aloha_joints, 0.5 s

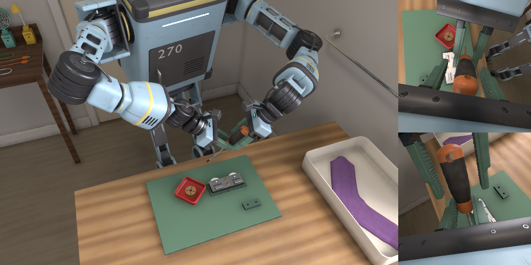R joints 120 31 -134 120 9 -21 -89, 450 -26 189, 38 66 -65, 86 -51 -1, 25. L joints 88 22 -77 83 -74 76 -65, 462 -8 215, -30 -53 -79, -86 51 -1, 60. Torso joints 480. Base. Camera 993 -451 942, -61 35 -72, 51 86 -1
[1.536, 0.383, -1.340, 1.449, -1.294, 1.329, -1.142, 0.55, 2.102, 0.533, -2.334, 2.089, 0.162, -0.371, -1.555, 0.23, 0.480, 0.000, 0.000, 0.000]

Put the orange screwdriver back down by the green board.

[1.584, 0.436, -1.331, 1.466, -1.240, 1.349, -1.135, 0.55, 2.099, 0.532, -2.333, 2.088, 0.161, -0.371, -1.555, 0.00, 0.481, 0.000, 0.000, 0.000]
